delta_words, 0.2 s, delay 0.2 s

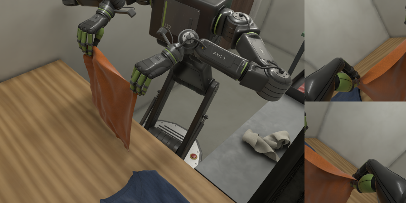R -155 641 942, -14 92 -37, -55 -38 -74, 0, tips 16 41 125, 22 51 126, 5 47 126, -12 47 122, -28 49 109. L 19 641 765, -34 92 -18, 75 38 55, 0, tips 16 -41 125, 22 -54 127, 4 -52 125, -13 -47 122, -27 -49 109. Base. Camera 964, 8 67 74, 99 -11 0

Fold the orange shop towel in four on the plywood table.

R left 12 down 37 near 12 tipaway 1t504537480i497479490m500489494r500500500l500500500 L left 12 down 37 near 11 tipaway 0t504464480i497523489m501511494r500500500l500500500
